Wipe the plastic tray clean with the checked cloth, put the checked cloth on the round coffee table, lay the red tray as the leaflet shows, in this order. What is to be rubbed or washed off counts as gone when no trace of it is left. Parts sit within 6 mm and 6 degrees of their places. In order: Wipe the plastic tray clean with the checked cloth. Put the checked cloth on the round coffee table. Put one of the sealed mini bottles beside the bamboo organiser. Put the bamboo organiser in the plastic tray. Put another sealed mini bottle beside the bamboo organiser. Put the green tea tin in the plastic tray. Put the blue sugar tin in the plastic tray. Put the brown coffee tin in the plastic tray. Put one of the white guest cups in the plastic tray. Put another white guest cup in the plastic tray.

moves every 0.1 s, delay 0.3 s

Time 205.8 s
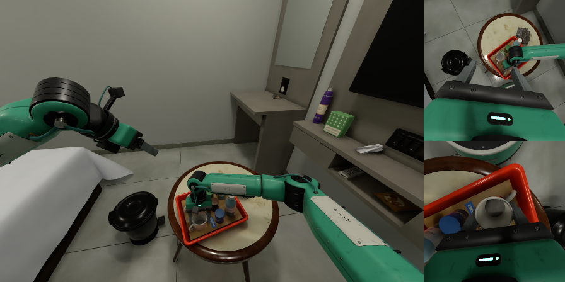C532 R485665339501597474401498486070e572596326 L446565342525582552591500458082e354559286 E500532

R499502496
R498502496
hold
R498501498
hold
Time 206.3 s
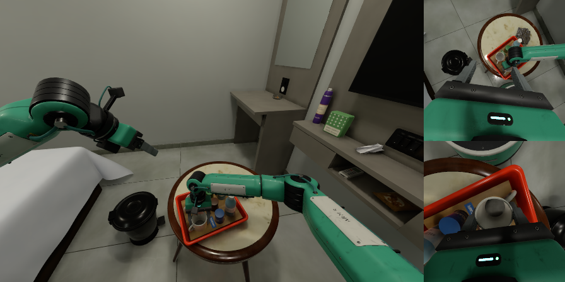C532 R485665339502597474401498486070e571596326 L446565342524582552591500458082e353559286 E500532

R499502497
R499502497
hold
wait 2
R500499498
R500497499
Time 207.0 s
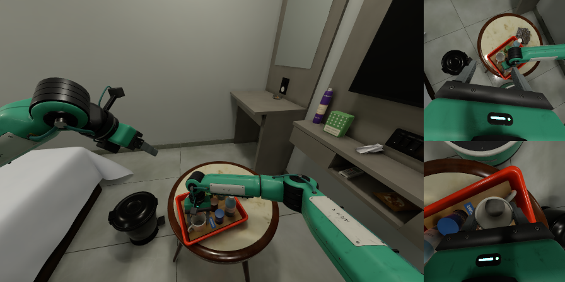C532 R484665338502597474401498486070e571596326 L446565342525582552591500458082e353559286 E500532

R500497500499501501500
R501497502499502502500
hold
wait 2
R500501500500498500500
R500503501500496500514
